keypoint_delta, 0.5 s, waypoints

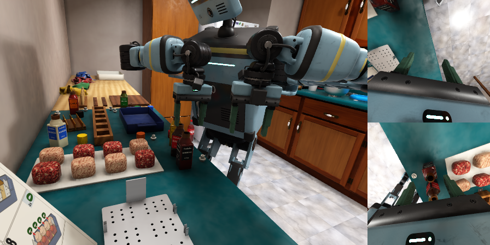R 32 210 624, -2 100 -2, -95 -3 -31, 72. L 184 180 505, 0 100 1, 100 0 -10, 72. Base. Camera 378, 2 32 95, 100 -7 0

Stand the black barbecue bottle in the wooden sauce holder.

R495589506500500502501500500 L500500500 B500500500
